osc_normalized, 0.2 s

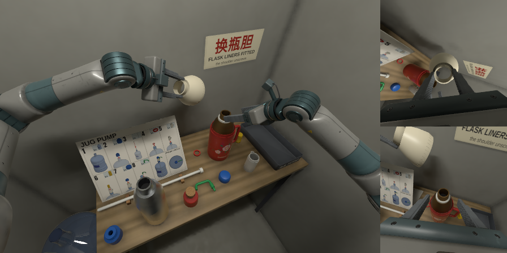R 660 -121 328, 59 48 -65, 63 -77 0, 89. L 669 112 433, 69 -44 -57, 62 -4 78, 56. Base. Camera 137 9 766, 70 8 -71, 12 -99 0

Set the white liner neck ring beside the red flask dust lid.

[0.086, 0.073, -0.101, 0.000, 0.000, 0.000, -0.39, 0.000, 0.000, 0.000, 0.000, 0.000, 0.000, 0.27, 0.000, 0.000, 0.000]
